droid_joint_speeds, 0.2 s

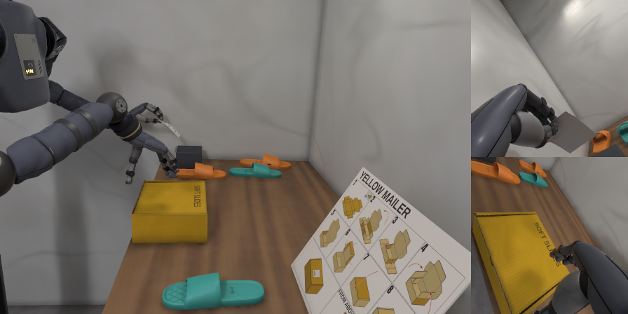R joints 28 38 -47 124 35 -74 23, 443 -91 178, 0 0 -100, 80 60 0, 96, tips 15 -12 123, 21 105 124, 4 106 125, -12 106 122, -28 104 102. L joints -47 47 23 85 31 47 25, 381 578 203, 91 2 -42, -42 -1 -91, 0, tips 15 -42 123, 21 -53 125, 4 -53 125, -12 -49 121, -28 -51 110. Torso joints 820. Base. Camera 607 -1104 529, 6 96 -28, 100 -5 4

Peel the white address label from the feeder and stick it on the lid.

[0.00, 0.00, 0.00, 0.00, 0.00, 0.00, 0.00, 0.00, 0.000, 0.000, 0.000, 0.000, 0.000, 0.000, 0.000, 0.000, 0.000, 0.000, 0.000, 0.000, 0.000, 0.000, 0.000, 0.00, 0.00, 0.00, 0.00, 0.00, 0.00, 0.00, 0.99, 0.000, 0.000, 0.000, 0.000, 0.000, 0.000, 0.000, 0.000, 0.000, 0.000, 0.000, 0.000, 0.000, 0.000, 0.000, 0.000, 0.000, 0.000, 0.00]
